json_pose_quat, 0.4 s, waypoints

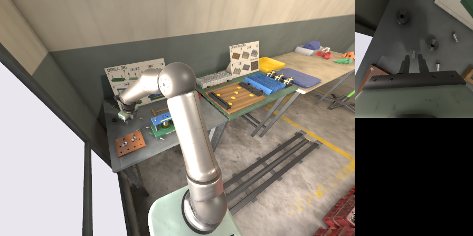R 603 218 41, 26 23 -94, 67 -75 0, 22. Base. Head -22 46. Camera 7 120 599, 64 -26 -72, -37 -93 0
{"arm": {"position": [0.603, 0.218, 0.041], "rotation": [0.063, -0.920, -0.351, -0.164], "gripper": 0.022}, "base": [0.000, 0.000, 0.000], "head": [-0.381, 0.803]}

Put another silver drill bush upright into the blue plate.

{"arm": {"position": [0.604, 0.218, 0.016], "rotation": [0.061, -0.924, -0.339, -0.163]}, "head": [-0.379, 0.803]}
